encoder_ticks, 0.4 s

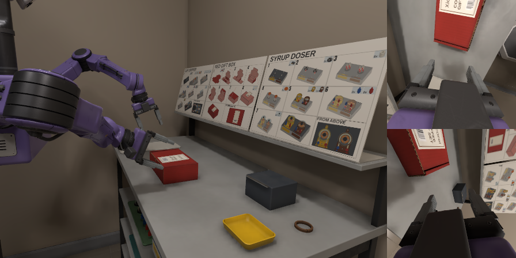R joints 105 60 57 139 -145 -84 36, 513 -176 996, 91 2 -42, 42 1 91, 80. L joints 137 31 48 108 -55 -68 -6, 534 131 1042, 34 -1 -94, -94 -3 -34, 80. Torso joints 752. Base. Camera 313 -921 1225, 37 91 -18, 93 -38 2
3240,2734,2700,3633,395,1087,2463,80,3607,2403,2592,3277,1424,1273,1979,80,752,0,0,2048

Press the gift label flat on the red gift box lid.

3239,2732,2701,3633,398,1084,2464,80,3611,2404,2588,3281,1423,1268,1981,80,752,0,0,2048
